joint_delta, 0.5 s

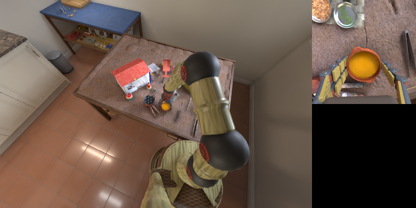R joints -17 16 46 95 1 24 55, 493 142 35, -1 0 -100, -63 -78 0, 81. Torso joints 261. Base. Head 4 62. Camera 42 198 933, 46 3 -89, 7 -100 0

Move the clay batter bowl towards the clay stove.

R501499500500500500500519 B500500500 E500499
